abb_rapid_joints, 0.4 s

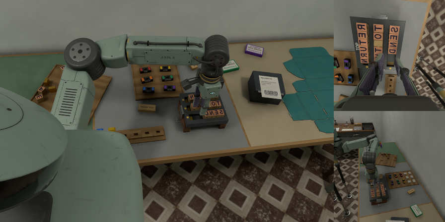R joints 5 107 82 93 -107 -96 -18, 536 -422 118, 0 0 -100, -99 -13 0, 28. Torso joints 607. Base. Camera -33 -188 865, 59 -12 -80, -11 -99 7
MoveAbsJ [4.9,106.8,82.4,93.2,-107.0,-96.1,-17.7], vmax, fine, tool0;
g_MoveTo 28.4;
Set_torso [607.1];
Set_base [0.0,0.0,0.0];

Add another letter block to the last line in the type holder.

MoveAbsJ [-13.8,108.7,79.6,106.6,-110.9,-94.1,-33.6], vmax, fine, tool0;
g_MoveTo 32.0;
